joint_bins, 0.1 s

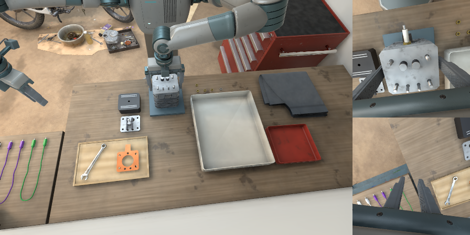R joints 124 67 -113 94 -77 98 -123, 558 -511 227, 0 0 -100, 52 85 0, 33. L joints 110 14 -103 113 -75 75 -86, 479 -20 135, 0 0 -100, 1 100 0, 128. Torso joints 671. Base. Camera 973 -44 813, -43 7 -90, 12 99 2

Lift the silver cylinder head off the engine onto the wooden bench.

128 128 128 128 128 128 128 66 128 128 128 128 128 128 128 204 128 128 128 128
